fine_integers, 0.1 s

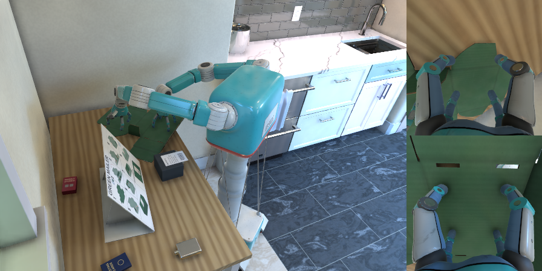R 462 52 814, 0 0 -100, -83 55 0, 119, tips 0 -66 123, 66 0 123, 0 67 123, -64 0 123. L 625 250 877, 25 -2 -97, 53 84 12, 92, tips 0 54 123, 52 0 123, 0 -51 123, -48 0 123. Base. Camera -376 1232 1870, 35 -71 -62, -87 -49 7
46229,5195,81401,-14864,27676,52,11885,0,-6568,12296,6553,0,12330,0,6658,12334,-6448,0,12334,62500,24986,87739,8152,27725,829,9176,0,5411,12340,5156,0,12328,0,-5105,12324,-4839,0,12315,0,0,0

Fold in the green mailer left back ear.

46148,5084,80353,-14892,27729,65,11762,0,-6570,12274,6153,0,12430,0,6617,12360,-6644,0,12338,62552,24984,86784,8189,27883,702,8371,0,5011,12340,4656,0,12328,0,-4605,12324,-4340,0,12315,32,0,-4
